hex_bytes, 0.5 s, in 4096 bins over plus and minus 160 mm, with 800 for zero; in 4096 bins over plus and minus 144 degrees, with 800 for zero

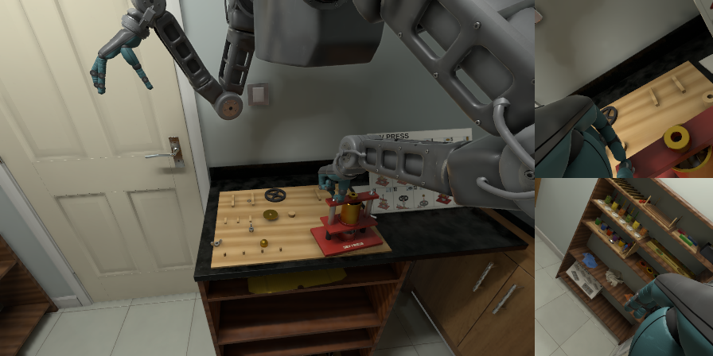R -385 124 695, 0 100 0, -94 0 -35, 96, tips 15 -12 123, 21 106 124, 4 106 125, -13 107 122. L 182 421 583, 0 100 0, 27 0 -96, 4, tips 17 -33 107, 18 -58 108, 6 -45 65, -10 -42 57. Base. Camera 1465, -1 51 86, 100 2 0

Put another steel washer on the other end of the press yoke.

8008008008008008000008008008008008008008008008008008008007FF803886800800800F8F7FF8258167F57BC81D800800800800800800800800800
